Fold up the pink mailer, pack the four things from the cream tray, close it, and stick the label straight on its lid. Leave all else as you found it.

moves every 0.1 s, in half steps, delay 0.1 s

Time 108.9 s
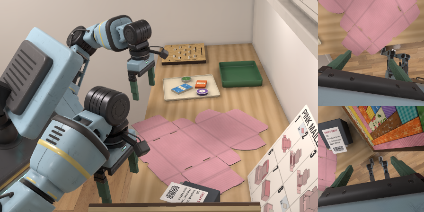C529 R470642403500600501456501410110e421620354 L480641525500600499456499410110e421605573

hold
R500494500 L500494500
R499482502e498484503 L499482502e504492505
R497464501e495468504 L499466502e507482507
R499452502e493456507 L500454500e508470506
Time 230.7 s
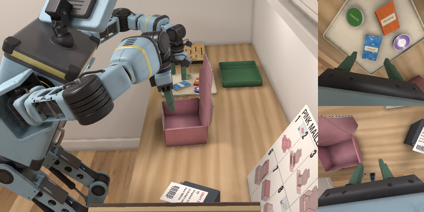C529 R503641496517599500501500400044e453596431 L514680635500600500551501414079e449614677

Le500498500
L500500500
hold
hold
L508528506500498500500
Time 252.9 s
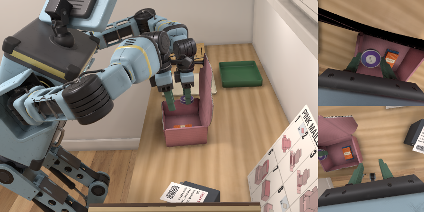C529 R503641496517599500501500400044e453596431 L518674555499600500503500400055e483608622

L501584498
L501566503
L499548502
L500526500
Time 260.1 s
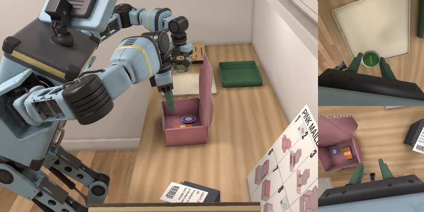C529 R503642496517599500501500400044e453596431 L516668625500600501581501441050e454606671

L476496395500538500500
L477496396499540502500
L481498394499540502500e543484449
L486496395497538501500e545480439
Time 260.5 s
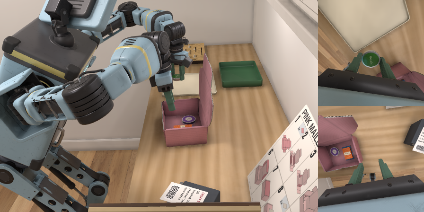C529 R503642496517599500501500400044e453596431 L510668603500600501560501420050e463604662

L488496394498540499500
L488496394500540500500
L490496392500540500500
L491498394500538500500
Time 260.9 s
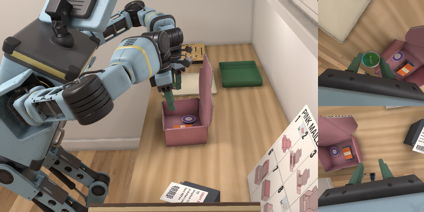C529 R503641496517599500501500400044e453596431 L507667579500600501534501406050e473602646

L490504395500538500500e536496416
L491516401500538500500e532500416
L492548425498528499500e527522434
L495580453498518499500e521542461
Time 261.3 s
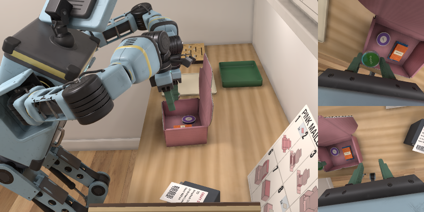C529 R503641496517599500501500400044e453596431 L505669557500600501507501400050e481603629

L498592482e515548481
Re500500500 L501586496e509544489
L499572502e507536493
L502550501500500500500
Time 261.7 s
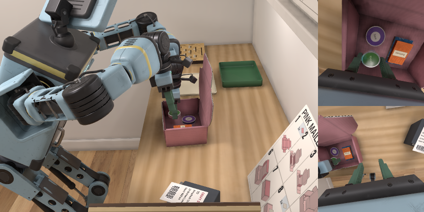C529 R503642496517599500501500400044e453596431 L504688553500600501502501400050e483612625

L500528500
hold
L499504502
hold
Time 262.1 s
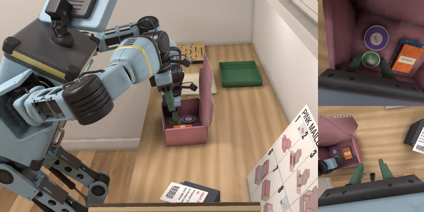C529 R503642496517599500501500400044e453596431 L504693553500600501502501400050e484614625

L500500500
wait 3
R508498503502518501500 L500500500500500500515
R513496506504534501500 L500494500500500500511
R513496509506540502500 L500466500
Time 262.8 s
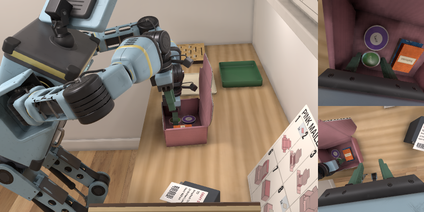C529 R504641497516599500489501401044e454595432 L504692553500600501502501400065e484614625

R513494509505542503500 L500432500
R513494509505542503500 L499408502
R514494507506542502500 L501398506500504500497e487448513
R516496508506540502500 L504396519501518498500e481442521
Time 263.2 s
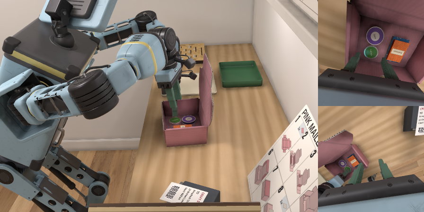C529 R507640498514599499459505409044e457594436 L504674554500600500500500400058e481605627

R518494509507540504500 L507400536502532497495
R521494509507540504500 L511414553502546497500
R522496507507540504500e507488519 L513428564502556497496
R524496507507540504500e508490520 L514432569503558495500
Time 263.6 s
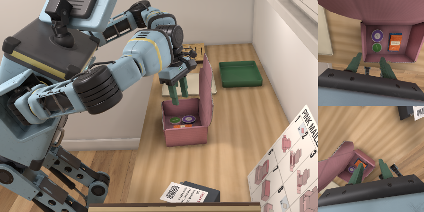C529 R512639500510600500433507426044e459593440 L507655564504600501469502405049e476598637

R526492508507540504500 L515432568504558493496
R529494507507540507500 L517438562502560494500
R533496505507540507500 L524446554501560496500
R538494504507540507500 L536456540498560496500e485500526
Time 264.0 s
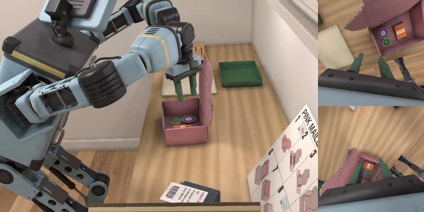C529 R518638501505600503414506450044e462593445 L511642578508600499431505427045e471596647

R541494503509540508500 L546466525492558497500e494504513
R543494504511540509500 L553478511488558499500e504512501
R544496505509538508500 L558486503486558503503e513516487
R545500508509538508500 L562492498486558503500
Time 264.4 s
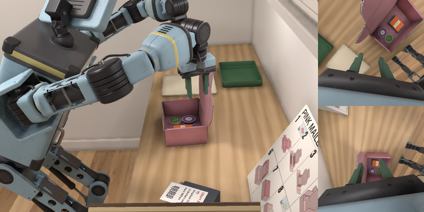C529 R527636502500600509403502478044e466594453 L522636581506599488407501463049e471598648

R541508508509536508500 L561500495486556503496
R529520507506526506500 L549516491487546501500
R516528508502516504500 L534530492493532500500
R508518506 L516524494496516499500
